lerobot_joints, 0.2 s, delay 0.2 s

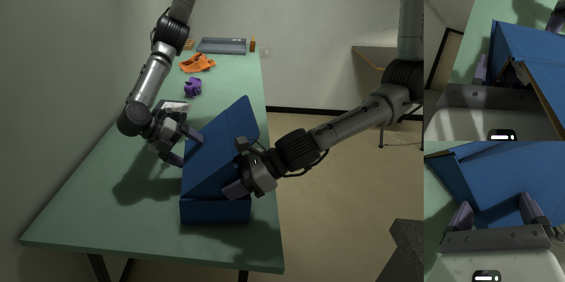R joints 19 15 -44 62 78 -88 -25, 346 -73 905, -56 58 -59, -41 42 81, 88. L joints -9 18 -25 91 48 -30 -46, 392 113 916, 55 -58 -60, -72 -69 -1, 26. Torso joints 633. Base. Camera 766 390 1355, -62 -55 -56, -67 74 1
{"right_j1.pos": 19.3, "right_j2.pos": 14.8, "right_j3.pos": -43.6, "right_j4.pos": 61.9, "right_j5.pos": 77.6, "right_j6.pos": -87.9, "right_j7.pos": -25.3, "right_grip.pos": 94, "left_j1.pos": -8.6, "left_j2.pos": 17.7, "left_j3.pos": -24.9, "left_j4.pos": 91.0, "left_j5.pos": 48.3, "left_j6.pos": -29.7, "left_j7.pos": -45.8, "left_grip.pos": 28, "t1.pos": 632.7, "forward.pos": 0.0, "left.pos": 0.0, "turn_left.pos": 0.0}

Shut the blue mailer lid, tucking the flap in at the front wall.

{"right_j1.pos": 19.1, "right_j2.pos": 15.0, "right_j3.pos": -43.6, "right_j4.pos": 62.2, "right_j5.pos": 77.6, "right_j6.pos": -87.9, "right_j7.pos": -25.1, "right_grip.pos": 94, "left_j1.pos": -12.4, "left_j2.pos": 19.6, "left_j3.pos": -22.5, "left_j4.pos": 96.8, "left_j5.pos": 47.8, "left_j6.pos": -31.8, "left_j7.pos": -44.8, "left_grip.pos": 28, "t1.pos": 632.6, "forward.pos": 0.0, "left.pos": 0.0, "turn_left.pos": 0.0}
